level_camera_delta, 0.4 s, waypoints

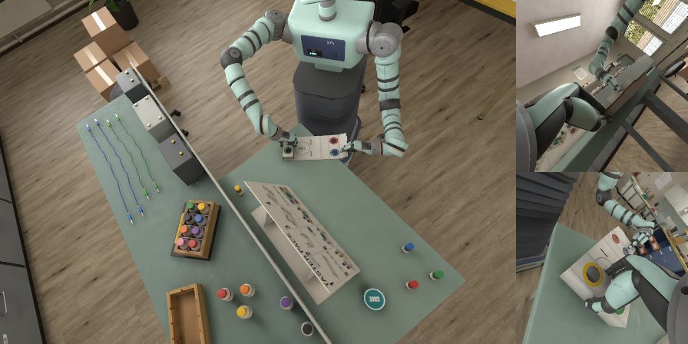R -68 1070 664, -8 100 -3, 100 8 -3, 26, tips 14 12 104, 12 63 105, 5 38 53. L 159 1081 616, -75 66 6, 66 75 -4, 0, tips 13 -34 103, 14 -44 105, 5 -37 58. Base. Camera 1092, -17 88 45, 98 19 0

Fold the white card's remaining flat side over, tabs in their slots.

R499503500500500501485t500521495i502481496m500499500 L494495500496500441501t504471483i506528482m500500497 B500500500
